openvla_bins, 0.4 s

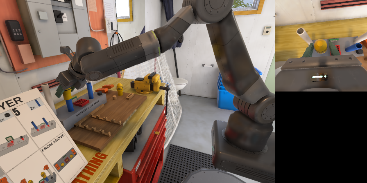R -292 -1 579, -63 55 55, 41 -38 83, 53. Base. Camera 376, -3 -92 -39

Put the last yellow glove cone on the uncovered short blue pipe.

131 125 125 128 128 128 123 128 128 128
